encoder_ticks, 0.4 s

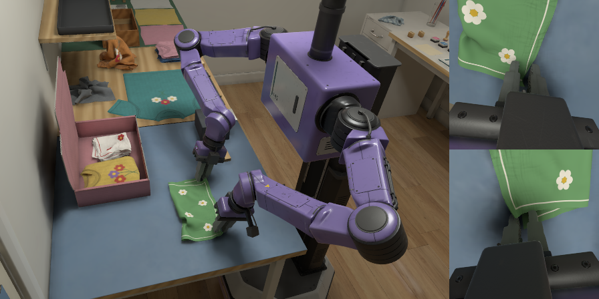R joints 82 31 69 126 -105 -84 38, 367 -29 20, 29 12 -95, 96 -2 29, 14. L joints 89 71 59 138 -113 -62 2, 369 185 22, 28 -21 -94, -96 2 -29, 16. Torso joints 730. Base. Camera 631 825 896, -28 -71 -64, -95 31 7
2986,2405,2832,3479,854,1096,2485,14,3059,2857,2717,3615,764,1340,2073,16,730,0,0,2048

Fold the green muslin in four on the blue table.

2995,2410,2847,3456,936,1122,2426,25,3085,2841,2721,3590,887,1322,2027,25,730,0,0,2048
